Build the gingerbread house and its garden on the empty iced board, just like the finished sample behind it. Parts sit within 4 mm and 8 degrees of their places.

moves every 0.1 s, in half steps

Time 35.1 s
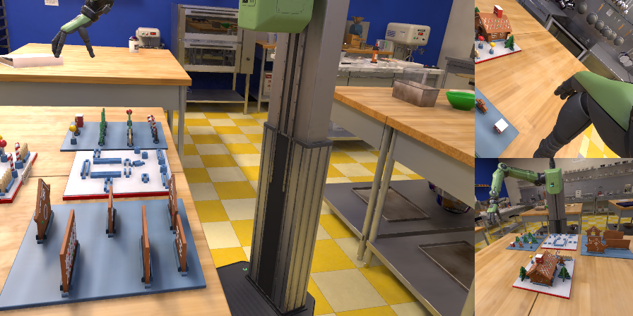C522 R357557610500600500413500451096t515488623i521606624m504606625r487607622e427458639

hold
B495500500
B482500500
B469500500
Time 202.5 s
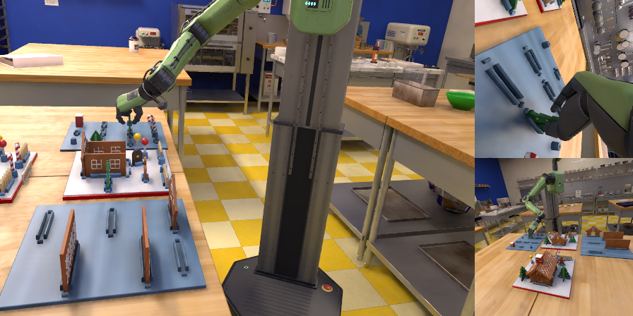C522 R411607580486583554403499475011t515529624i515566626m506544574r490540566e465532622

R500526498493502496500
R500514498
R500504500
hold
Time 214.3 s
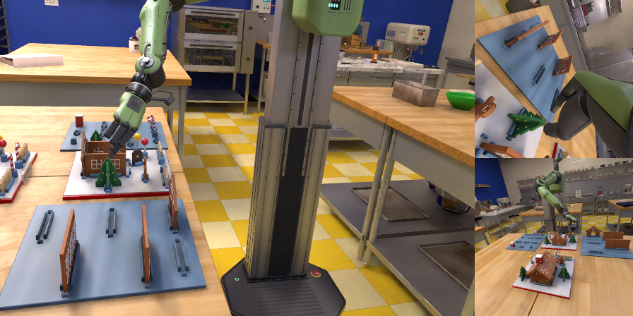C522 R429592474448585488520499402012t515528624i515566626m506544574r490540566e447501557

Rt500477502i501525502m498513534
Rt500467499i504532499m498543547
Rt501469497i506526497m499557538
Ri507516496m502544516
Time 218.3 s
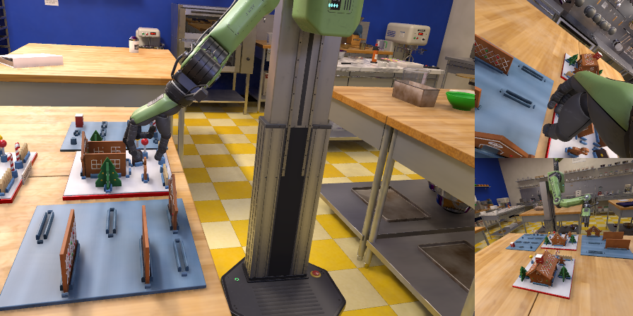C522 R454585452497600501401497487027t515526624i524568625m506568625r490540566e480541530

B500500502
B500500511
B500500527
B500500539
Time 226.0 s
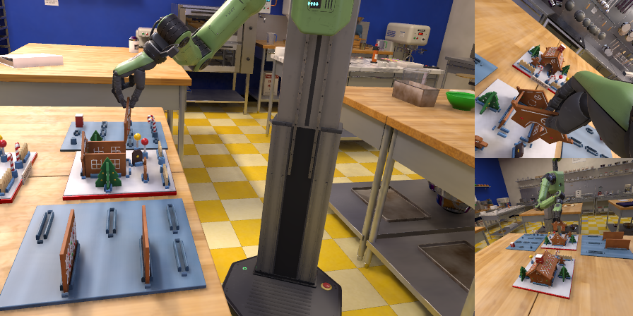C522 R430570506492600503402493481001t515538625i524554625m507553626r490543556e467545580

hold
hold
R504496491502496498500
R507494483505492497500
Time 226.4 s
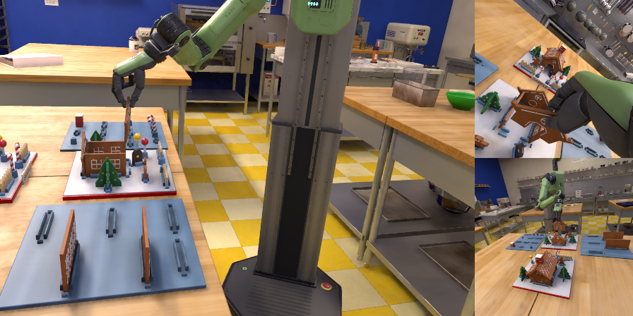C522 R430570505492600504402493479001t515538625i524554625m507553626r490543556e467545579

R507506483505492497500
R505526487503492496500
R501550494499494496500
R498568500497496495500
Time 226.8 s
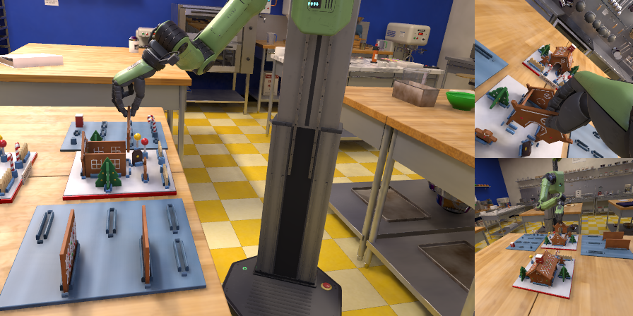C522 R431578502495600505403497474001t515538625i524554625m507553626r490543556e470547578

R495568503496496497500
R495556503496496497500
R496540501
R496526499i498492497m498487493
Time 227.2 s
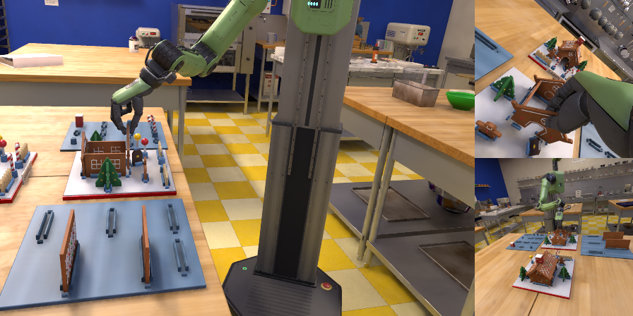C522 R430589503497600503404498472001t515538625i524554625m507553626r490543556e473549581

R496518499
R496516499498500500500
R498518500
R500518502500500498500
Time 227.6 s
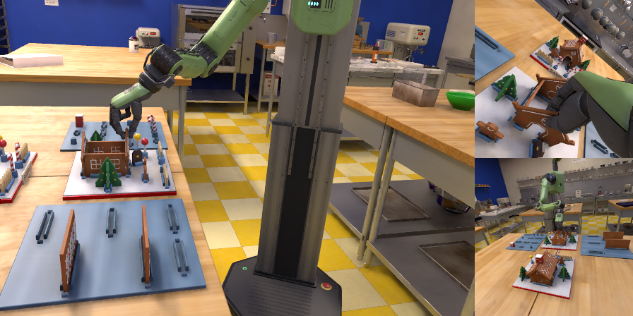C522 R429592503498600502404498472001t515538625i523554625m505553625r490543556e473550581

R499518504
hold
hold
hold
R499486506502502502500
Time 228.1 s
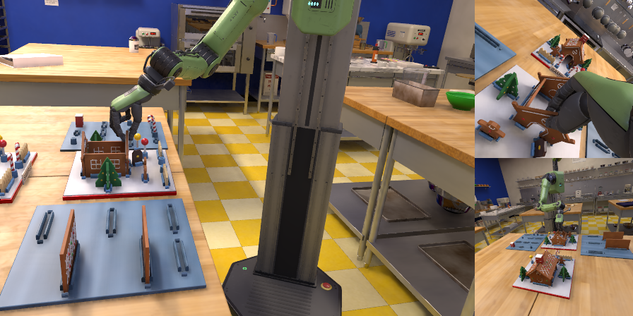C522 R429593502498600502404499472001t515538625i523554625m505552625r490543556e474550580

R501468504
R506464499497502504500
R513476498494502501500
R508498500494502501500
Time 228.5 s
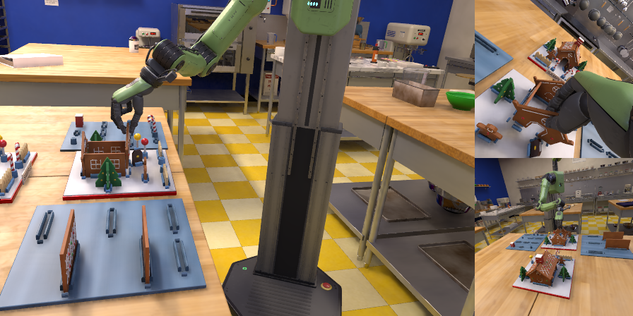C522 R430587503496600501404497473001t515537625i523554625m505552626r490543556e472549581

R500514500
R494522499498500498500
R494522499
R498520500
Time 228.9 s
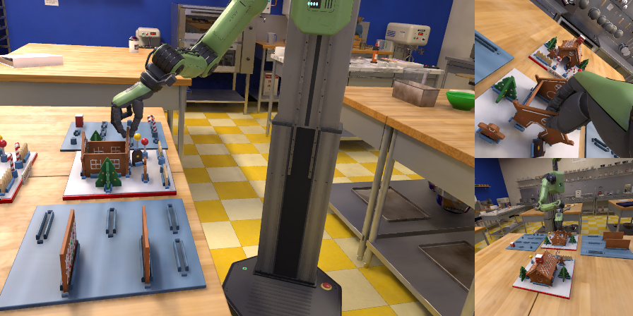C522 R430590502497600499404497474001t515538625i523554625m505552625r490543556e473550582

R500520502
R499520506500500498500
hold
hold
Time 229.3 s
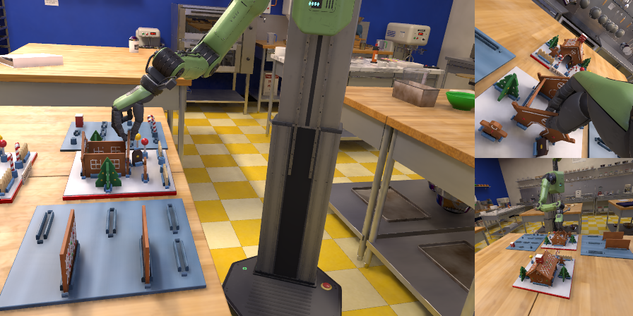C522 R430593502498600499404497473001t514537625i523553625m505552625r490543556e474550582

hold
hold
hold
hold
